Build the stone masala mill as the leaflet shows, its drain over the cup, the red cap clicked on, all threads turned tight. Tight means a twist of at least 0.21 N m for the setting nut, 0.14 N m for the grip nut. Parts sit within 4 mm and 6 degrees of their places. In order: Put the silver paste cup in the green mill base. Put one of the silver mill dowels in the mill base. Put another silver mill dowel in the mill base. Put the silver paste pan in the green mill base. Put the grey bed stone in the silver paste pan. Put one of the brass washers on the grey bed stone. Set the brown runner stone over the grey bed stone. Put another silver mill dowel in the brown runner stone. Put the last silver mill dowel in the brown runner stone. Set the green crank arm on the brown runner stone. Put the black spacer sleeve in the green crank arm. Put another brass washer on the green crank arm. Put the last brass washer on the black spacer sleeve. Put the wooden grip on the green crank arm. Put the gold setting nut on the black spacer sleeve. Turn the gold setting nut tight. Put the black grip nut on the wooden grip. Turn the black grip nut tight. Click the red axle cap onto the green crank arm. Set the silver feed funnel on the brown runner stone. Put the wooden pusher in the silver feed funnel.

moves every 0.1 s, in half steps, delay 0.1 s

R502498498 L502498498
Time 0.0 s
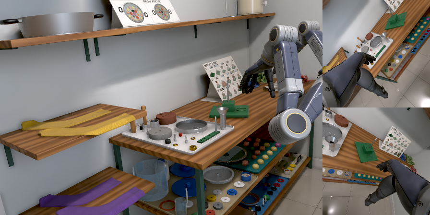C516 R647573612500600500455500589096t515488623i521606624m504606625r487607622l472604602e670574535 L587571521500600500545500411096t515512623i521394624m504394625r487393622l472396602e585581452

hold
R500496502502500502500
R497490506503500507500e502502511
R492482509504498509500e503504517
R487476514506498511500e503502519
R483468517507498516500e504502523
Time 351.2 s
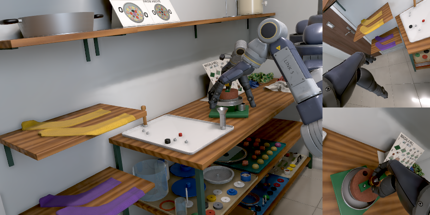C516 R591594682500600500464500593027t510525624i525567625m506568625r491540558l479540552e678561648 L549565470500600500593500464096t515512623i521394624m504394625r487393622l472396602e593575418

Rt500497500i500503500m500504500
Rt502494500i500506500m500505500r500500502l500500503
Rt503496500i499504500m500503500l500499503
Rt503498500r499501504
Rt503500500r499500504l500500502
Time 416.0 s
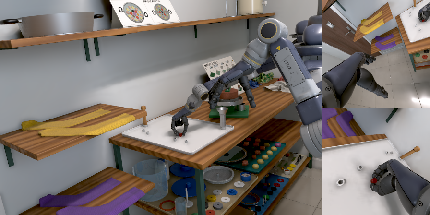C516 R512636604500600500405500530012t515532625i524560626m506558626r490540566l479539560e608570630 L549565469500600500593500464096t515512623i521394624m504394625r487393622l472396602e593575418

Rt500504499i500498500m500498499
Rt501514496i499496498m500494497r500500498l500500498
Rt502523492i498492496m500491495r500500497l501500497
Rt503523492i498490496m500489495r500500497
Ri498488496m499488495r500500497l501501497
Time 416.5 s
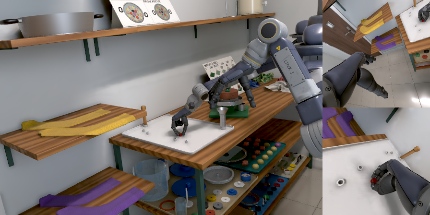C516 R512636604500600500405500530009t515534624i524559625m506557625r490540563l479539557e608570630 L549565469500600500593500464096t515512623i521394624m504394625r487393622l472396602e593575418

Rr500500497
Rr500500497l500500498
Rt502521492m500490495r500500497l500500498
hold
R504496501r500501497l500501498
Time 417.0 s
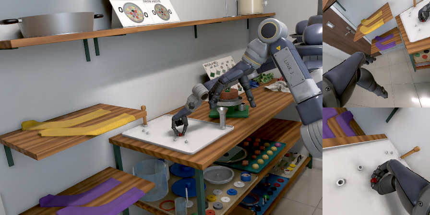C516 R512636604500600500405500530007t515535624i525558626m505556625r490540559l479540553e608570630 L549565469500600500593500464096t515512623i521394624m504394625r487393622l472396602e593575418

R505482505
R512466512
R531456530i497488495r499501499l500501499
R550450548e548478547
R566446563e567474555
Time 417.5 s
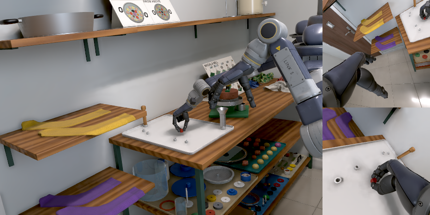C516 R518627611499600500405499530007t515534624i524558625m505556625r490542557l478541551e615566637 L549565469501600500593500464096t515512623i521394624m504394625r487393622l472396602e593575418

R576444571m500491495r500502499e579472555
R580442576
R577444577
R577446577
R580446576e591470527
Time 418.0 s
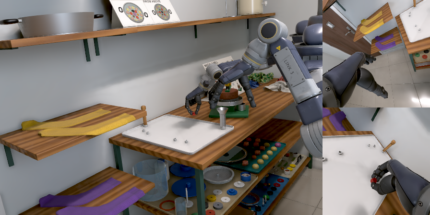C516 R537613629499600500405499530008t515535624i524558625m506556625r490543556l478542551e640560650 L549565470500600500593500464096t515512623i521394624m504394625r487393622l472396602e593575418

R580446576e590466520
R579448578e587470512
R579448578e589478504
R579448578e580476498
R580450576e574480493
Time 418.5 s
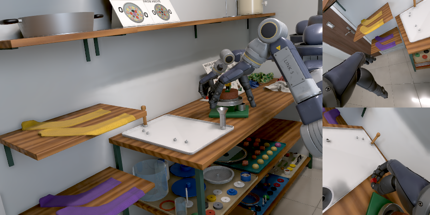C516 R561598652499600500405499530008t515535624i524558625m506556625r490543556l478542551e665552653 L549565470500600500593500464096t515512623i521394624m504394625r487393622l472396602e593575418

R580450576e571484489
R579450578e566488486
R579452578e554490485
R576456573e545488486
R571462568e535490488
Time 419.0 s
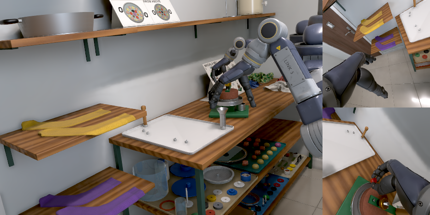C516 R583585674500600500405500530008t515535624i524558625m506556625r490543556l478542551e682549649 L549565470500600500593500464096t515512623i521394624m504394625r487393622l472396602e593575418

R559476556e528494489
R542490538
R521506520
R507516505
R502512498
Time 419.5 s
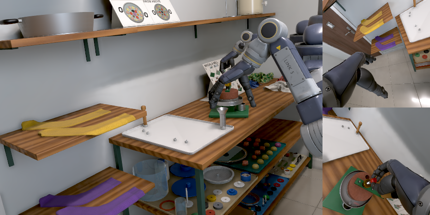C516 R592583683500600500405500530008t515535624i524558625m506556625r490543556l478542551e687550647 L549565470500600500593500464096t515512623i521394624m504394625r487393622l472396602e593575418

hold
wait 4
R500500498
hold
hold
hold
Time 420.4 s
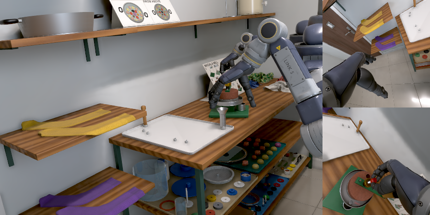C516 R592584683500600500405500530008t515535624i524558625m506556625r490543556l478542551e687550647 L549565470500600500593500464096t515512623i521394624m504394625r487393622l472396602e593575418

R500504498t504526489i496485494m500489495
R501510496t504527488i496484493m500488494
R501512496
R502510498t504527488
R502510498
R502516500
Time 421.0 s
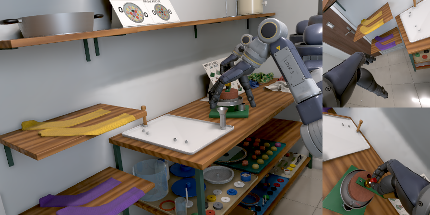C516 R592586682499600501405499530008t516535624i523559625m507556625r490543556l478542551e687552646 L549565470500600500593500464096t515512623i521394624m504394625r487393622l472396602e593575418

R502520500
R502522500
R502522500
Rt502528488i498486495m499488494
hold
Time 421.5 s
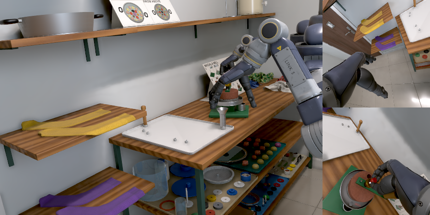C516 R591587682499600501405498530008t517534624i523558625m506555624r490543556l478542551e687552646 L549565469500600500593500464096t515512623i521394624m504394625r487393622l472396602e593575418

hold
R502508500
R502494500i496483493
R502486500
R502480500t501524491i496485494m499491496e500486502
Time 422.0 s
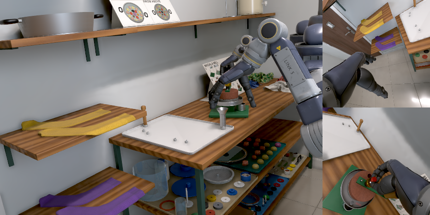C516 R591587682500600500405500530007t517535624i525560626m507554624r490543556l478542551e686552647 L549565470500600500593500464096t515512623i521394624m504394625r487393622l472396602e593575418

R502484498t500518493i497487495m499493496e500486502
Re498494502
Rm500493496
Rt501518493
R502500498500500502500
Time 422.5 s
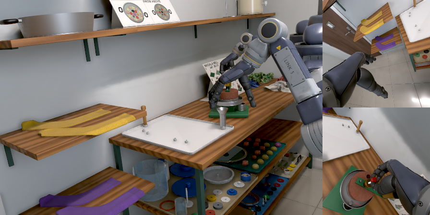C516 R591585682500600500405500530007t516535624i525560626m506555624r490543556l478542551e686550647 L549565470500600500593500464096t515512623i521394624m504394625r487393622l472396602e593575418

R506502499497500506500
R510504502495500507500
R508502501497500506500
hold
R502500498t502519493
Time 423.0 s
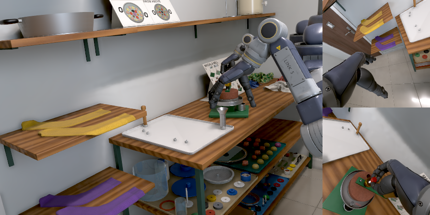C516 R592585683496600498405497530007t516535624i525560626m507555624r490543556l478542551e688553646 L549565470500600500593500464096t515512623i521394624m504394625r487393622l472396602e593575418

hold
hold
hold
R502500498
R502504498
R500506498
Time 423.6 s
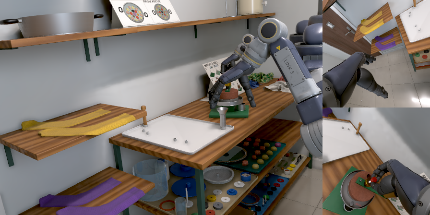C516 R593586683496600498405497530007t516535624i525560626m507555624r490543556l478542551e688553645 L549565470500600500593500464096t515512623i521394624m504394625r487393622l472396602e593575418

R500506498t503519493
R502506498
hold
hold
Rt502523491i496484493m499491495
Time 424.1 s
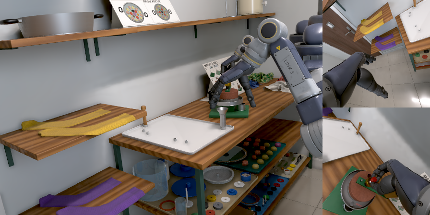C516 R592587683496600498405497530007t517535624i525560626m507555624r490543556l478542551e688554645 L549565470500600500593500464096t515512623i521394624m504394625r487393622l472396602e593575418

R502504498t503525490i496483493m499490495
Rt503527489i496482493m499489494
R502504498t503526489
R502506498
hold
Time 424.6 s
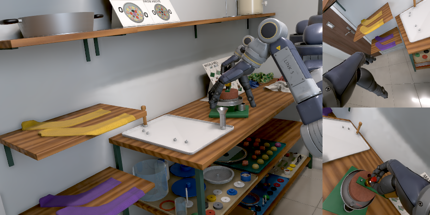C516 R592588683496600498405496530006t517536624i526560626m506554624r490543556l478542551e688555645 L549565470500600500593500464096t515512623i521394624m504394625r487393622l472396602e593575418

hold
R502506498
hold
R503500496
R500498498
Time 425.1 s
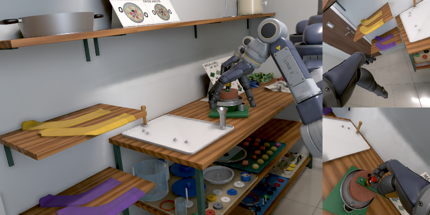C516 R592588683496600498405497530006t517536624i526560626m506554624r490543556l478542551e688555645 L549565470500600500593500464096t515512623i521394624m504394625r487393622l472396602e593575418

R500502498i494481492m499490495
R500506498t503523491i494483493m499491496
R500508498t503522491m499492496
R502512498t503523491m499492496
R502514498t502526489i497481492m500491495
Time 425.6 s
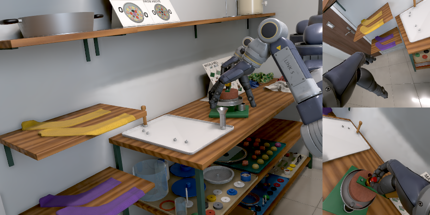C516 R592590683495600498405496530006t518535624i523561626m505553624r490543556l478542551e688556645 L549565470500600500593500464096t515512623i521394624m504394625r487393622l472396602e593575418

R502512498498500498500
R502514498m500492496
R502514498t501526489
R502514498
R502516498
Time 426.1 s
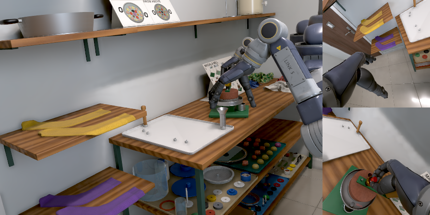C516 R592590683496600498405496530006t519535624i523560626m506552623r490543556l478542551e688556645 L549565469500600500593500464096t515512623i521394624m504394625r487393622l472396602e593575418

R502518498496500499500
Rt500526489m499493497
hold
R502516500498498498500
R500500502500500500500
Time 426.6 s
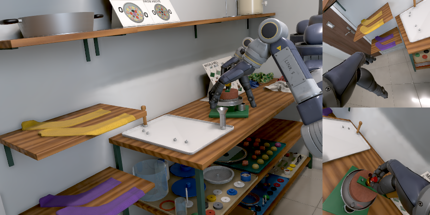C516 R592590683495600496405497530006t518535624i523560626m505552623r490543556l478542551e687557645 L549565469500600500593500464096t515512623i521394624m504394625r487393622l472396602e593575418

hold
Rt499526488
R502504500
hold
R500500500
hold
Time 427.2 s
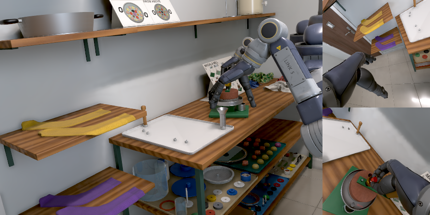C516 R592590683495600496405496530006t517535624i523560626m505552624r490543556l478542551e687557645 L549565470500600500593500464096t515512623i521394624m504394625r487393622l472396602e593575418

hold
R502500500
hold
hold
Rt499526489
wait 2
R500502500t499516494i499488496m500496498
R500504500t501503499i500498499m500499499
R502504500t503498500i499501500m500501500
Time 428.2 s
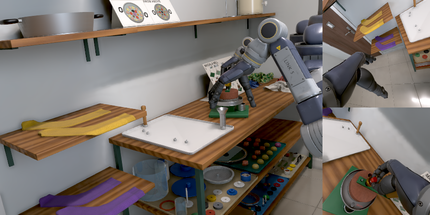C516 R592590683495600496405496530006t514535623i524560626m505552623r490543556l478542551e687557645 L549565470500600500593500464096t515512623i521394624m504394625r487393622l472396602e593575418

Rt503497500i499503500m500503500
Rt502497500i499504500m500504500
Rt501495500i500506500m500510501r500499501l500499501
Rt500494501m500511502r500499502l500500503
Rt499496501i501502500m501509502r500498506l500499503
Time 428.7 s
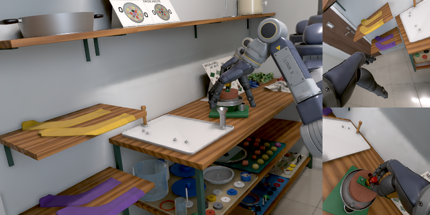C516 R592590684495600496405496530023t516527624i523568626m505564625r490542558l478541553e687557645 L549565470500600500593500464096t515512623i521394624m504394625r487393622l472396602e593575418

Rm501505501r500499504l501497504
R500496498m501502500r500497504l501498505
R500482498r500498503
R503466494r500499503l500501503
R514456480500502500500l500500502
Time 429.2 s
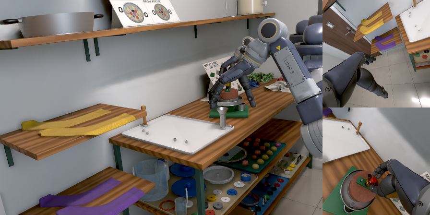C516 R592587683495600496405496530026t516526625i524568626m506567625r490539564l478539559e687555645 L549565470500600500593500464096t515512623i521394624m504394625r487393622l472396602e593575418

R525452464500506500500r500501502
R534458447500508500500e542476481
R540466438500508500500
R540478434500508500500
R535486439500508500500
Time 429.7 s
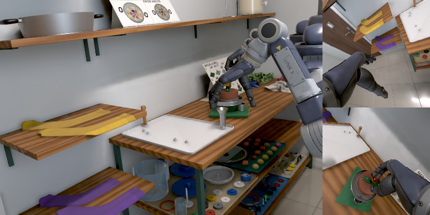C516 R602577667495600498407496537026t516526625i524568626m506567625r490540566l478539560e699551640 L549565470500600500593500464096t515512623i521394624m504394625r487393622l472396602e593575418

R529500454
R520508471498502500500
R509508485
hold
hold
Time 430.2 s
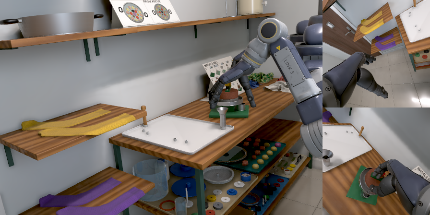C516 R605578662495600497408496539026t516526625i524568626m506567625r490540566l478539560e704553636 L549565470500600500593500464096t515512623i521394624m504394625r487393622l472396602e593575418

hold
B500499501
B499493508
B497480522
B495466538
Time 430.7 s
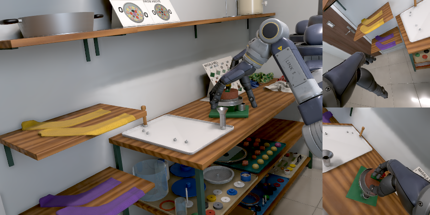C516 R601577663495600497406496535026t516526625i524568626m506567625r490540566l478539560e702553640 L553566468501600501595499468096t515512623i521394624m504394625r487393622l472396602e598575420

B494454551
B494447559
B494443563
B494443563
B494448559
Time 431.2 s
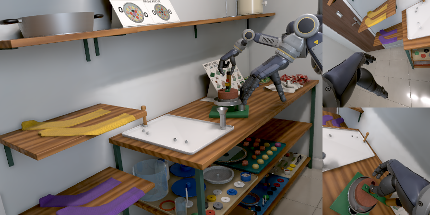C516 R583578676496600495401496512026t516526625i524568626m506567625r490540566l478539560e687553674 L581565476500600500600500491096t515512623i521394624m504394625r487393622l472396602e634575436

B494456550
B495467538
B497480523
hold
hold
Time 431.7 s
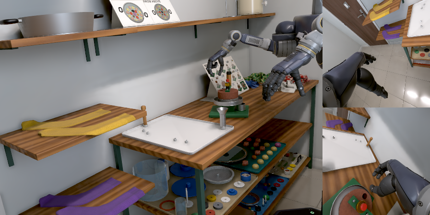C516 R574578680496600495400496503026t516526625i524568626m506567625r490540566l478539560e675552691 L592565480500600500600500501096t515512623i521394624m504394625r487393622l472396602e653576448

R501496494
hold
hold
hold
hold
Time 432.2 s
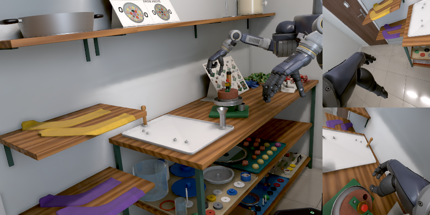C516 R574578679496600495400496503026t516526625i524568626m506567625r490540566l478539560e675553690 L592565480500600500600500501096t515512623i521394624m504394625r487393622l472396602e652575448

hold
hold
Rt500498500i500503500m500499499
Rt499489502i498514502m499488491
Rt499475501i497526501m499481475
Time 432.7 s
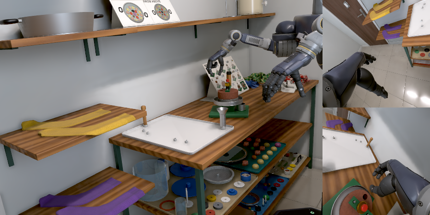C516 R574578679496600495400496503030t515523625i523573627m506563622r490540566l478539560e675553690 L592565479500600500600500501096t515512623i521394624m504394625r487393622l472396602e652575448

Rt500469499i494530498m500480458
Rt500474497i494521497m501490463
Ri495512497m501499480
Rm501500492
hold
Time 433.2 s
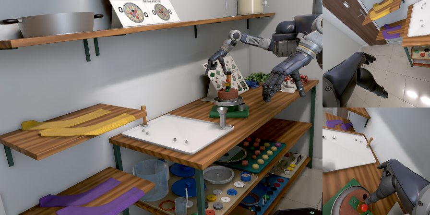C516 R574578679496600495400496503071t515489623i516605624m506544575r490540566l478539560e675553690 L592565479500600500600500501096t515512623i521394624m504394625r487393622l472396602e652575448

Rt500504501i499498501
R502502490494500501500t500514501i499491501
R500506478486500499500t501515501i500489501
R497522459478500500500t500512500i500486501
R497540440472500499500t500511500i500487500
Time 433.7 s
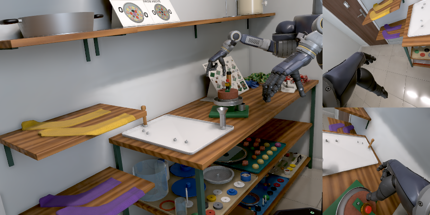C516 R574580674496599485400497503049t515504625i515593625m506543574r490540566l478539560e675556690 L592565479500600500600500501096t515512623i521394624m504394625r487393622l472396602e652575448

R496558424467500500500t500513500i500488500e496552487
R495570416465500500500t500512500i500489500e500564480
R496576412464500499500t500503500i500496500e499574473
R494578411464500499500t500498500e500578467
R494574420465500500500t500502500i500496500e501572464
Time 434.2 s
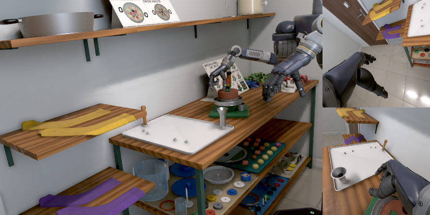C516 R571601647498587450400499504031t515515625i515579625m506543574r490540566l478539560e674574684 L592565479500600500600500501096t515512623i521394624m504394625r487393622l472396602e652575448

R495566428471500501500t500510499i501488499m500500498r500500499l501500499e506520487
R498564435473500501500t500503500i500497500m499500500r500500501l501500500e506492501
R499564441476500500500t501508499i501492499m500500499r500500499l500500499e501508496
R498562445478500500500t500497500i500503500m500500501r500500501l500501500e495528485
R497550459484500501500t500497500l500501500e495526485
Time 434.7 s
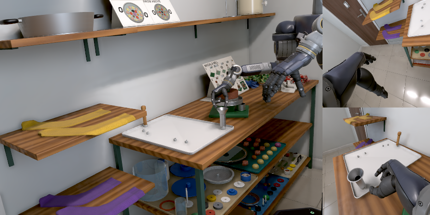C516 R570617631498574433400500503018t515523624i516570625m506543573r490540565l479539559e674580680 L592565479500600500600500501096t515512623i521394624m504394625r487393622l472396602e652575448

R500534476490502500500l500500501e498518489
R502518490
hold
hold
hold
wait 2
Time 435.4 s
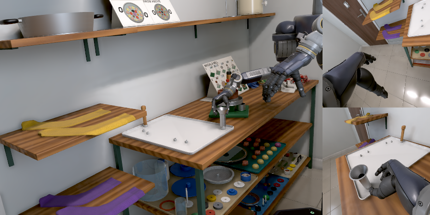C516 R570622628497571429400500504025t515519624i515574625m506543574r490540566l478539560e674583679 L592565479500600500600500501096t515512623i521394624m504394625r487393622l472396602e652575447

R502498502
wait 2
R503500496
R501504482e492490509
R500510467e482478519
R501512464e477472524
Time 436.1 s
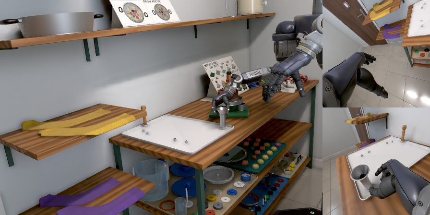C516 R569624623497571429400500504025t515519624i515574625m506543574r490540566l478539560e672581681 L592565479500600500600500501096t515512623i521394624m504394625r487393622l472396602e652575448

R501512464e473474524
R502510468e477484516
R503508472e484496507
R503504484
R501500494
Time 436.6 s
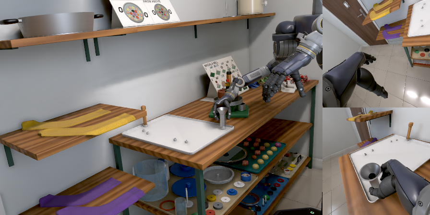C516 R569626616497571429400500504025t515519624i515574625m506543574r490540566l478539560e666577685 L592565479500600500600500501096t515512623i521394624m504394625r487393622l472396602e652575447

hold
Rt500505500i500497500
hold
Rt500505500i500496500
Rt500504500i500497500
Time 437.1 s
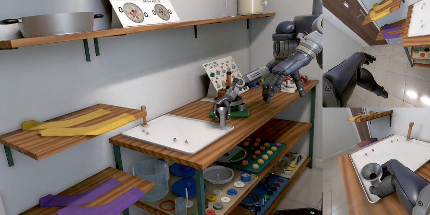C516 R569626616497571429400500504018t515524624i516571625m506543574r490540566l478539560e666577685 L592565479500600500600500501096t515512623i521394624m504394625r487393622l472396602e652575448

Rt500504500i500497500
Rt500504500i500497500
Rt500504500i500497500
Rt499500500i499500500
Rt500505499i500495499m500500499r500500499l501500499
Rt501510497i501490497m500500497r500500497l501500497
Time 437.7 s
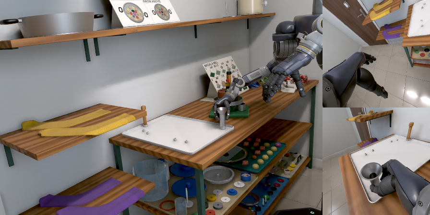C516 R569626616497571429400500504014t515527625i515569625m506543574r490540566l479539560e666577685 L592565479500600500600500501096t515512623i521394624m504394625r487393622l472396602e652575448

Rt501514496i502487497
Rm500500497r500500497l501500497
Ri502487497m500500497r500500497l501500497
Rm500500497r500500497
Rm500500497r500500497l500500498
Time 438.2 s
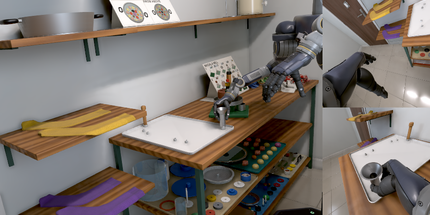C516 R569626616497571429400500504012t515529624i516568625m506543569r490540561l479539555e666577685 L592565479500600500600500501096t515512623i521394624m504394625r487393622l472396602e652575448

R502496500m500500497r500500497l500500498
R502482500
R502466502m500500497r500501498l500501498
R504454511500498500500
R506446521500494500500
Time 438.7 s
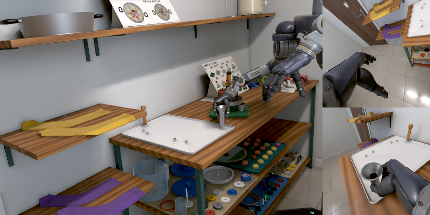C516 R569621616497571429400500504012t515529624i516567625m506543565r491540558l479540552e667574686 L592565479500600500600500501096t515512623i521394624m504394625r487393622l472396602e652575448

R508436546500490500500m500501498r499501499l500501499
R512428569500488500500
R517428586500486500500
R518432593498484502500t502513497m500501500r500502499l500501499e518478503
R517436597498482502500e507476507
